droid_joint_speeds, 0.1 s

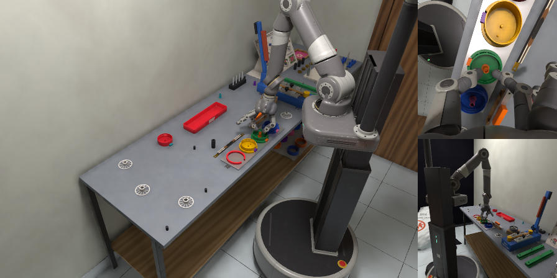R joints 42 40 0 138 -102 -14 78, 340 -182 872, 12 16 -98, 98 -20 9, 19, tips 0 -22 176, 30 121 160, 0 20 178, -30 117 164. Torso joints 876. Base. Camera 355 1282 1949, 14 -77 -62, -98 -18 0

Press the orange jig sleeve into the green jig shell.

[-0.03, -0.05, 0.05, 0.03, -0.23, 0.13, 0.24, 0.87, 0.000, 0.000, 0.000, 0.000, 0.000, 0.000, 0.000, 0.000, 0.000, 0.000, 0.016, -0.014, -0.007, 0.000, 0.000, 0.00]
